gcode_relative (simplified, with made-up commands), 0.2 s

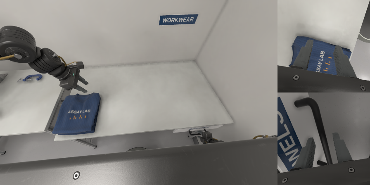R 279 -539 658, 58 1 -82, -82 -1 -58, 35. L 493 261 1132, 14 -26 -96, -99 -1 -14, 41. Base. Head -5 55. Camera 121 -6 1574, 57 -5 -82, -9 -100 0

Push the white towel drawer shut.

T1 G91 G1 X-10.2 Y-0.7 Z15.0
